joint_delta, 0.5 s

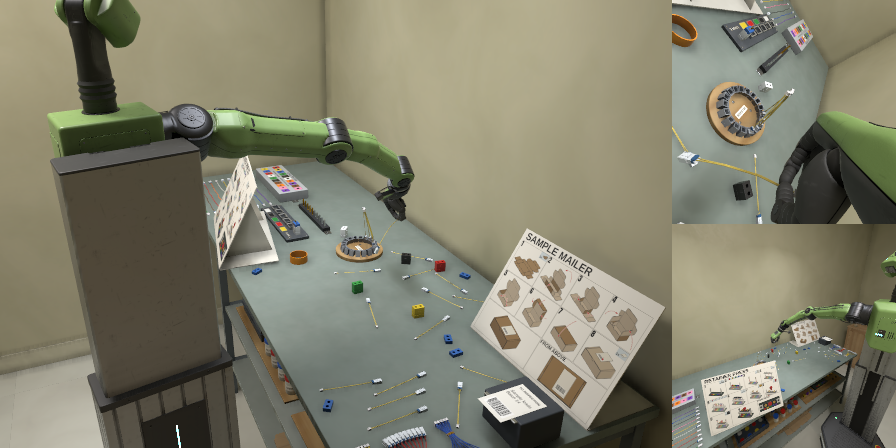R joints -52 79 34 33 75, 168 -822 184, -11 -34 -93, 98 -18 -5, 0, tips 17 38 106, 19 51 108, 6 43 70, -10 40 63. Torso joints 830. Base. Camera -1143 223 913, 78 -48 -41, -53 -85 -1

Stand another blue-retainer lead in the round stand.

R626510487500173501t500501500i500499499m500500500r500500500 T502 B500500500
